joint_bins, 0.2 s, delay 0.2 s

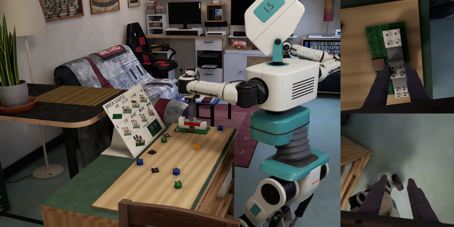R joints 133 92 -110 133 -75 108 -97, 280 -370 194, 0 0 -100, -63 -78 0, 44. L joints 89 13 -93 64 -89 87 81, 563 76 80, 0 0 -100, 51 -86 0, 30. Torso joints 333. Base. Camera -897 1406 803, 74 -59 -33, -64 -77 -4

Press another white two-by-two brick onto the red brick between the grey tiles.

128 128 128 128 128 128 128 87 126 128 127 127 127 126 128 0 128 128 128 128
